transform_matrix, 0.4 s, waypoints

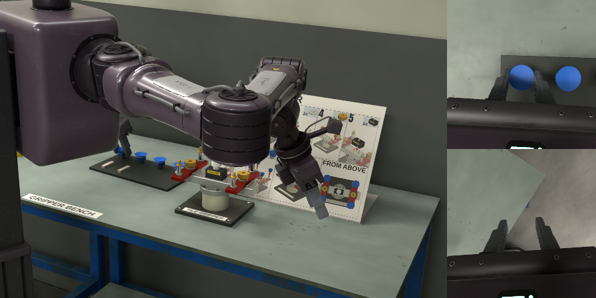R 393 -403 183, 37 -20 -91, -49 -87 0, 43. L 449 421 35, 39 11 -91, 28 -96 1, 35. Base. Camera -486 -1145 714, 61 71 -35, 77 -64 3
right matrix: 0.791 -0.486 0.373 0.393 -0.441 -0.874 -0.204 -0.403 0.425 -0.003 -0.905 0.183; gripper: 0.043
left matrix: 0.877 0.279 0.391 0.449 0.257 -0.960 0.108 0.421 0.406 0.006 -0.914 0.035; gripper: 0.035
base: 0.000 0.000 0.000

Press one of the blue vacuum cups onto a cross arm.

right matrix: 0.791 -0.486 0.372 0.393 -0.441 -0.874 -0.204 -0.403 0.425 -0.002 -0.905 0.183
left matrix: 0.890 0.228 0.395 0.450 0.212 -0.974 0.086 0.409 0.404 0.007 -0.915 0.080; gripper: 0.000
